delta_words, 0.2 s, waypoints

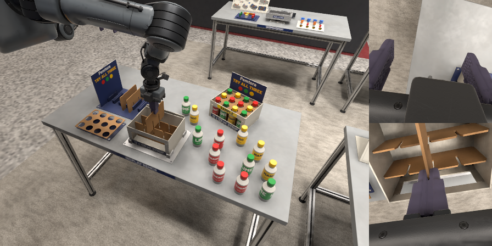R -129 640 764, 0 100 0, 91 0 -42, 2. L -489 541 1456, 4 100 5, 92 -2 -38, 94. Base. Camera 826, 1 68 73, 100 -1 0

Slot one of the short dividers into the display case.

R down 7 tipaway 0 close 2 L right 0 B500500500
